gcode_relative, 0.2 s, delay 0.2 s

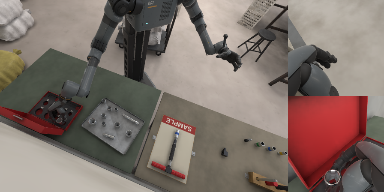R 350 -756 56, 55 -19 -81, -44 -89 -9, 16, tips 17 23 124, 25 65 125, 6 45 63, -14 43 57. L 560 232 342, 27 -95 17, -93 -31 -20, 96, tips 17 13 122, 29 -106 123, 6 -107 125, -18 -107 121. Base. Camera 767 -516 854, -37 32 -87, 49 87 11

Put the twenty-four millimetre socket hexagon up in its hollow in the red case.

T1 G91 G1 X-0.7 Y-0.4 Z-4.1 A0.0 B0.0 C0.0 S0.8
